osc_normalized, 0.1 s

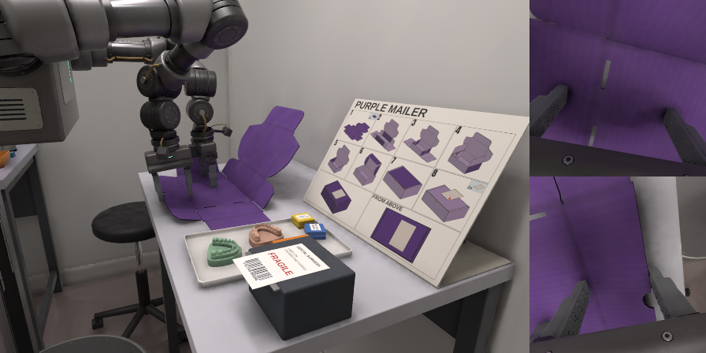R 345 -21 21, 10 0 -100, -100 1 -10, 66. L 465 92 16, 9 0 -100, 0 -100 0, 109. Base. Camera 221 -893 330, 39 87 -29, 92 -40 0

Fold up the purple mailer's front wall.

[0.028, -0.003, 0.064, -0.001, -0.025, 0.002, -0.19, 0.000, 0.000, 0.000, 0.000, 0.000, 0.000, -1.00, 0.000, 0.000, 0.000]
